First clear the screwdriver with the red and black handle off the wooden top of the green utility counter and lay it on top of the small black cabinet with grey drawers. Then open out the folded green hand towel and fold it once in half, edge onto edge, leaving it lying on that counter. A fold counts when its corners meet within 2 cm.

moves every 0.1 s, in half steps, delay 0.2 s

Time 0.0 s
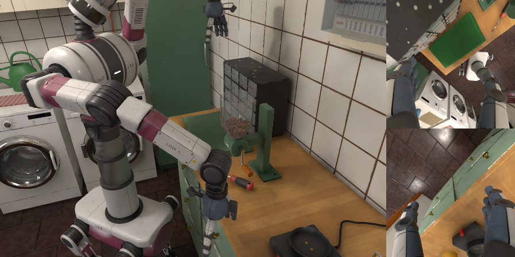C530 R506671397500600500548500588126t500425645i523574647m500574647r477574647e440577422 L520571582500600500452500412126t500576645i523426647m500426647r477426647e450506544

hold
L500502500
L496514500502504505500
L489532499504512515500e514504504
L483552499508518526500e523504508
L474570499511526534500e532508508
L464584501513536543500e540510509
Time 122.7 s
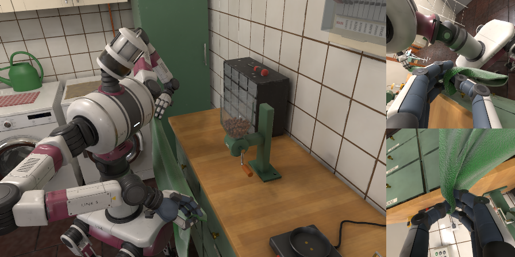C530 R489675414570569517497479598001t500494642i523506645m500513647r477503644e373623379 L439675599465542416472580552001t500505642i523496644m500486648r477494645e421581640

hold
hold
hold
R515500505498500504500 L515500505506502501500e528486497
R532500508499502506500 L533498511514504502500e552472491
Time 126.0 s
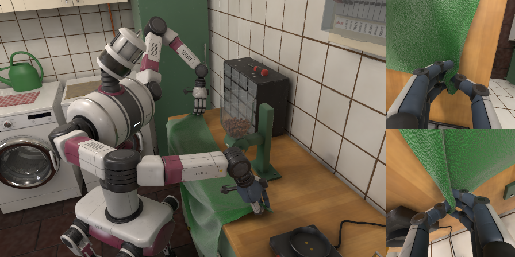C530 R544680428539591513511481598001t500494642i523507645m500513647r477503644e444619406 L495680615485597482473514595001t500505643i523497644m500486647r477494645e447568631

hold
hold
hold
hold
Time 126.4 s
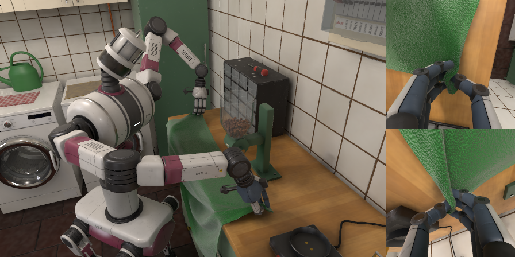C530 R544680428539591513511481598001t500494642i523507645m500513647r477503644e444619406 L495680615485597482473514595001t500505643i523497644m500486647r477495645e447568631

hold
R516502503499500502500 L515502505506500496500e504506506
R530504507 L531506510512500492500e505514513
R541506512497502501500 L543510513513498491500e510518516
R546508510496502500500 L544508514513498491500e513518515
R546506510496502500500 L544506514514500489500e514518513
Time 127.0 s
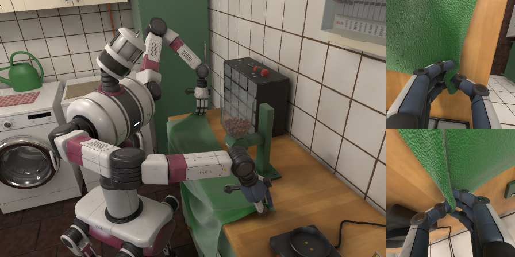C530 R550681429538591513512482598001t500494642i523507645m500513647r477503644e449621412 L501681617490599488473509596001t500505643i523497644m500486647r477495645e449570633

R543508511 L544508514515500487500e515516511
R540506509496502500500 L541508512512500488500e518510504
R534504507 L533506511510500492500e521502498
R520504505497500501500 L517504506i500501500
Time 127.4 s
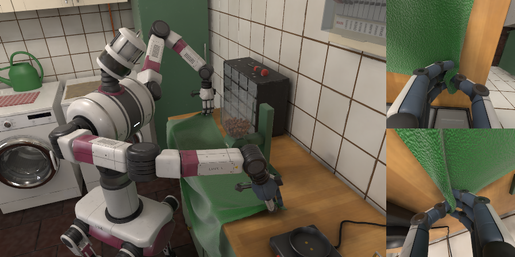C530 R559682431538592510513484598001t500494642i523507645m500513647r477503644e457624425 L510683620498600498474502596001t500505643i523497644m500486647r477494645e452573635

hold
L501498503501500498500
L499498502
hold
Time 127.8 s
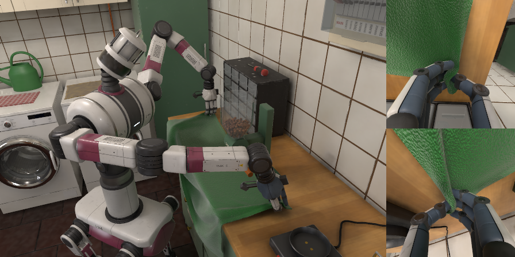C530 R561683432537592509513485598001t500494642i523507645m500513647r477503644e460626431 L512683620500600500474500596001t500505643i523497644m500486647r477494645e454574635

hold
hold
hold
hold
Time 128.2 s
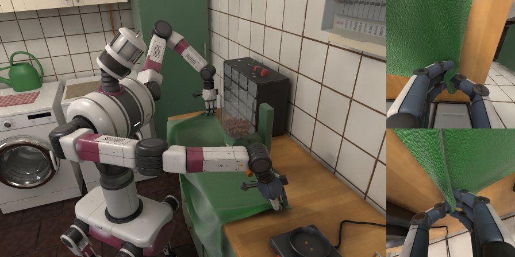C530 R561683432537592509513485598001t500494642i523507645m500513647r477503644e460626431 L512683620500600500474500597001t500505643i523497644m500486647r477494645e454573635

hold
hold
hold
hold
hold
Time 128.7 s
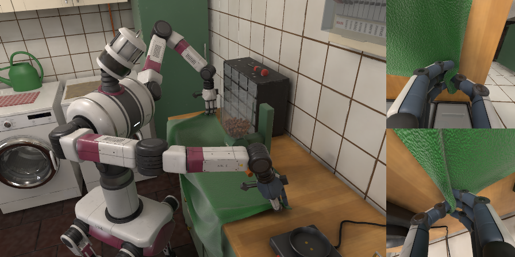C530 R561683432537592509513485598001t500494642i523507645m500513647r477503644e460626431 L512683620500600500474500597001t500505643i523497644m500486647r477494645e454573635

hold
hold
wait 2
R499500493t500508497m500491497
R498502490t500503499i500499500m500494498r500503502
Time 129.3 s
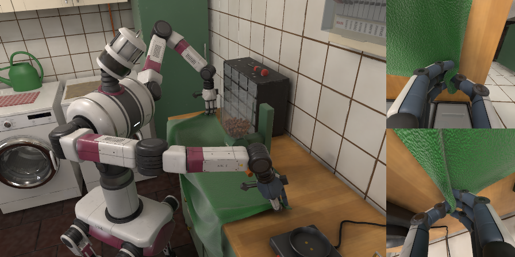C530 R561683432537592509513485598001t500494642i523507645m500513647r477503644e460626431 L512683621500600500474500597001t500505643i523497644m500486647r477494645e454573635

R499504488t500492502i500507501m500502499r500511503
R500504491498500499500t500491502m500501499
R499502493t500483502i500512500m500508499r500515501
R499500493497500501500t500490502i500505500m500502500r500505501
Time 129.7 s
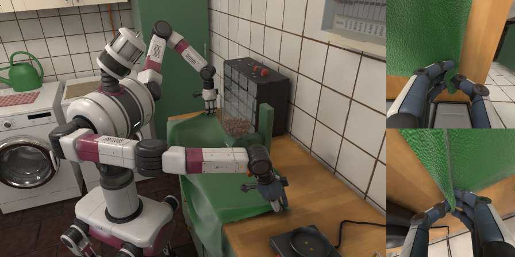C530 R561683430538592509513485598005t500491643i523512647m500514647r477509646e460626430 L512683620500600500474500597001t500505643i523497644m500486647r477494645e454573635

R499500493497500501500t500488500i500510500m500509500r500510500 L500500500
R498500495t500496500i500503500m500503500r500504500
R499500493497500501500t500492500i500508500m500509500r500509500
R499500493t500497500i500503500m500503500r500504500
